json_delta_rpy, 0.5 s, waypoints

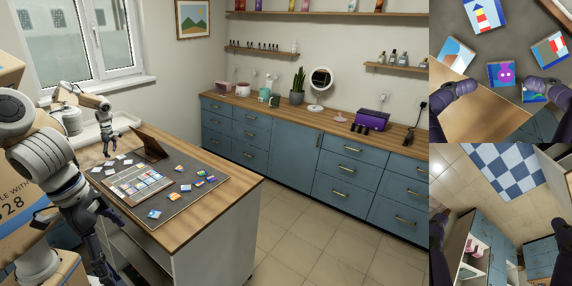R 439 -134 1249, 27 11 -96, -39 92 0, 126, tips 0 -74 146, 0 74 147. L -130 688 926, 0 -1 -100, 14 -99 1, 53, tips 0 35 133, 0 -35 133. Base. Camera 703 -439 1675, -18 86 -47, 98 20 0

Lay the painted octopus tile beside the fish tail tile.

{"right": {"position": {"x": 0.2, "y": 0.3, "z": -0.2}, "rotation": {"roll": -0.1, "pitch": 0.1, "yaw": 0.0}, "index": {"index_x": 0.0, "index_y": -0.1, "index_z": 0.0}}, "left": {"position": {"x": -25.6, "y": -6.2, "z": -48.4}, "rotation": {"roll": 0.1, "pitch": 0.0, "yaw": 3.0}, "thumb": {"thumb_x": 0.0, "thumb_y": 0.4, "thumb_z": -0.5}, "index": {"index_x": 0.0, "index_y": -0.1, "index_z": -0.1}}, "base": {"forward": -0.1, "left": 0.1, "turn_left": 0.0}}
